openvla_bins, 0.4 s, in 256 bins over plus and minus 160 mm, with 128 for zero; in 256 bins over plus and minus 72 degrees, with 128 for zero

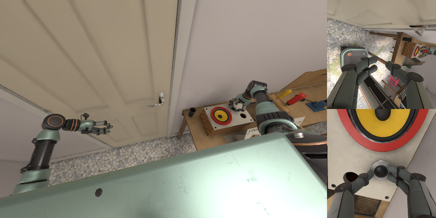R 550 -10 847, 0 50 86, -53 -73 43, 29, tips 0 -26 145, 12 21 145, -12 21 145. L -326 114 646, 64 22 73, 69 -60 -42, 17, tips 0 17 145, 12 -16 147, -12 -17 147. Base. Camera 1671, 0 -52 -86

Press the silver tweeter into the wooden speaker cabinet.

128 130 130 128 128 128 29 128 130 128 128 126 128 128 127 128 128 128 128 128 128 128 33 128 128 128 128 128 128 128 128 128 128 128 128
